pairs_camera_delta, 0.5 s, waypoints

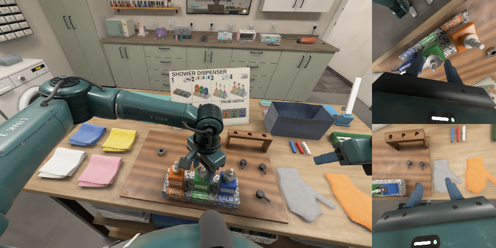R 381 93 402, 1 39 92, 100 -3 0, 55. L 53 149 491, 0 75 66, -59 -53 61, 54. Base. Camera 578, 0 -75 -66

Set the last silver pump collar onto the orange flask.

R: position x=+0 y=+0 z=+0 rotation rx=+0.1 ry=+0.1 rz=+0.1 | L: position x=-30 y=-57 z=-11 rotation rx=+0.2 ry=-22.3 rz=-19.2 | base forward=-1 left=+0 turn_left=+0.0
